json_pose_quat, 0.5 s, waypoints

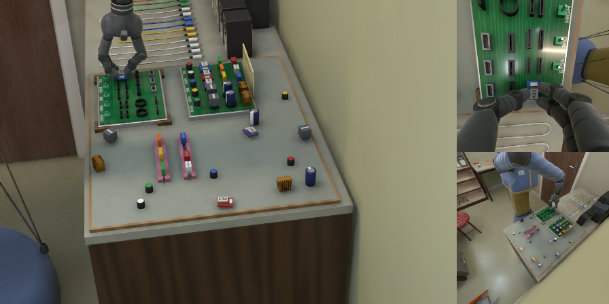R 557 138 55, -11 -1 -99, -99 -12 11, 11, tips 0 -16 176, 15 18 178, -15 18 178. Base. Camera 878 -1715 1112, -1 81 -59, 100 0 -3
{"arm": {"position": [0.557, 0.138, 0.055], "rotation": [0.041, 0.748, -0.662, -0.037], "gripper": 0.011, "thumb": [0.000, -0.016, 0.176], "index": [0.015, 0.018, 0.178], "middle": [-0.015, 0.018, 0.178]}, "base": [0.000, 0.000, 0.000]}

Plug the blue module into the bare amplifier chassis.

{"arm": {"position": [0.555, 0.138, 0.057], "rotation": [0.024, 0.749, -0.662, -0.024], "gripper": 0.000, "thumb": [0.000, -0.015, 0.176], "index": [0.015, 0.015, 0.178], "middle": [-0.015, 0.015, 0.178]}}
